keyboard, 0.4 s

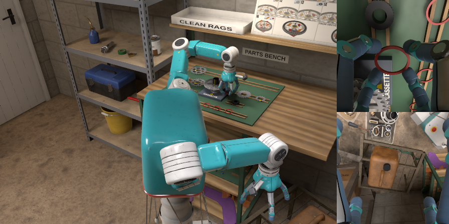R 250 822 704, 0 100 0, -4 0 100, 126, tips 0 -73 123, 72 0 123, 0 72 123, -72 0 123. L 259 870 1485, 0 100 1, 15 1 -99, 38, tips 0 25 123, 26 0 123, 0 -27 123, -26 0 123. Base. Camera 1824, -4 55 83, 100 7 0

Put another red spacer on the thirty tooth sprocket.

L> a29 r28 w79 x15
